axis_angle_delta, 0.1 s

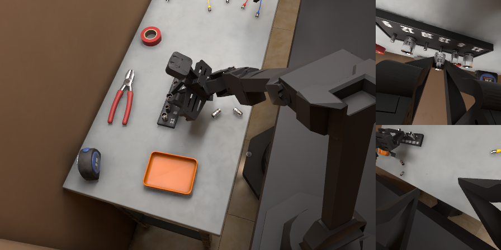R 313 -92 144, 27 51 -81, 56 -77 -30, 66. L 450 209 45, 77 0 -64, 0 100 0, 17. Camera 235 586 735, 19 -40 -89, -95 -29 -8

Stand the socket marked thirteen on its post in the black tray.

right position: 0.0 0.0 0.0; rotation: 0.75 0.34 -0.57 0.2
left position: 0.0 0.0 -0.3; rotation: -0.64 0.65 0.41 0.1; gripper: 1.3
